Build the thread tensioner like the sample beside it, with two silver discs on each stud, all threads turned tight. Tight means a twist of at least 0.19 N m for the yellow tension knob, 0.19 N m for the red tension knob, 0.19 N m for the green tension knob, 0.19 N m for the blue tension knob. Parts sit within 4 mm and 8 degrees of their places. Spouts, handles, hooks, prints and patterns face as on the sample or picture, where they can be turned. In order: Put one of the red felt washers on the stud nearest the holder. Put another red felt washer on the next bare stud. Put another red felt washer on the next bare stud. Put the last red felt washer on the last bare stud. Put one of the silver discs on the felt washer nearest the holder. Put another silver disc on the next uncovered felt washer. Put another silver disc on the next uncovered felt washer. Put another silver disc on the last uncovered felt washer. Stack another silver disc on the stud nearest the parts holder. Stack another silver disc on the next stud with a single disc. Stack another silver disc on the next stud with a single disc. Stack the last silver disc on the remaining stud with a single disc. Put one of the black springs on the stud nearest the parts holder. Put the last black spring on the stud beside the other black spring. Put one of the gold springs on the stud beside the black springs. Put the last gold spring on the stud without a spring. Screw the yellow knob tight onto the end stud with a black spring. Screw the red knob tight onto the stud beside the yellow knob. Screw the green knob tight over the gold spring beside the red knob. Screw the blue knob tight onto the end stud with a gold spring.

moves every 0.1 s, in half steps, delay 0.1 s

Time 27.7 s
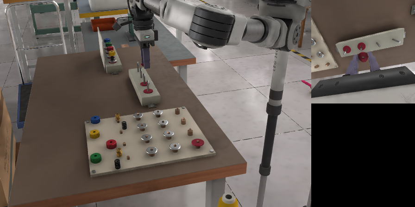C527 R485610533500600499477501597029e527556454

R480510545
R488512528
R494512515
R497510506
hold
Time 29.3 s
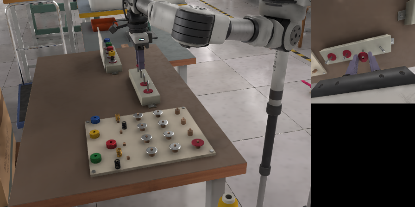C527 R480616544499600499477501597029e519559463

R500510500
R500510500
R500510500
R500512500
R500512500
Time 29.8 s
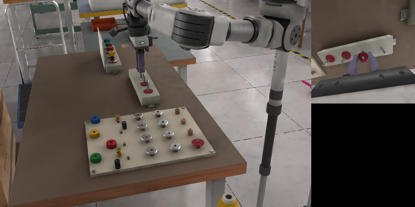C527 R480619544499600499477501597029e519560463

R500510500
R500510500
R500510500
R500512500
R500510500
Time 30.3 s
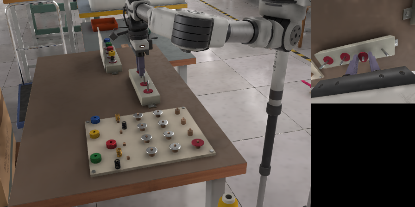C527 R480622544499600499477501597029e519561463

R500510500
R500510500
R500512500
R500512500
R500510500
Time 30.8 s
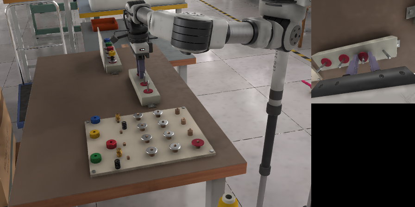C527 R480625544499600499477501597029e518563463

hold
hold
R500500500500500500510
hold
hold
